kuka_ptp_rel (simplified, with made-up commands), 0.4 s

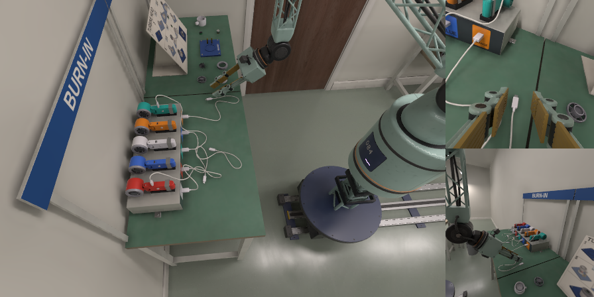R joints 44 56 125 -44 -52 167, 729 -413 70, 78 1 -62, 14 -98 16, 42. Torso joints 193. Base. Camera 762 433 892, -4 -52 -85, -100 8 -1

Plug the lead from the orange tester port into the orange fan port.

PTP_REL {A1 -0.96, A2 1.77, A3 -1.57, A4 1.13, A5 -0.23, A6 0.68}
GRIP(25.0)
